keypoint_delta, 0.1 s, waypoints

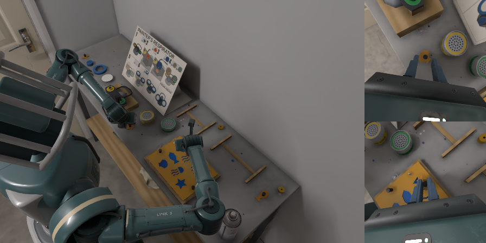R 14 985 698, -10 81 57, 98 0 17, 12. L -264 994 832, 2 88 48, 100 0 -5, 33. Base. Camera 1049, 0 77 64, 100 0 0

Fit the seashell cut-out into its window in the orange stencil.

R500502498493501492467501494 L500500500500500499500500500 B501499500
